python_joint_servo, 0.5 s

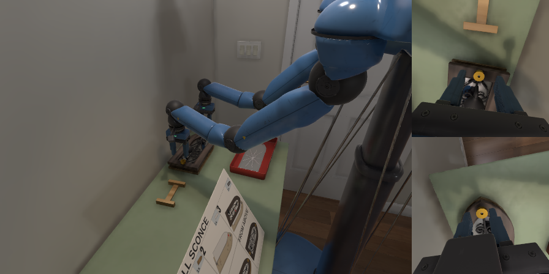R joints 10 35 65 0 -100 77, 633 -310 101, 1 0 -100, -100 -6 -1, 33. L joints -20 39 61 0 -100 -68, 623 19 118, 0 -1 -100, 100 3 0, 52. Torso joints 735. Base. Camera 137 811 766, 35 -78 -53, -92 -38 -4
right.servo_j([0.168, 0.614, 1.139, 0.001, -1.740, 1.344])
right.gripper.move(0.033)
left.servo_j([-0.346, 0.680, 1.072, 0.004, -1.745, -1.195])
left.gripper.move(0.052)
torso.move(0.735)
base.move(0.000, 0.000, 0.000)

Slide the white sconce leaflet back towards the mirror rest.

right.servo_j([0.070, 0.402, 1.519, 0.132, -1.615, 1.054])
right.gripper.move(0.052)
left.servo_j([-0.312, 0.539, 1.422, -0.002, -1.791, -1.218])
left.gripper.move(0.073)
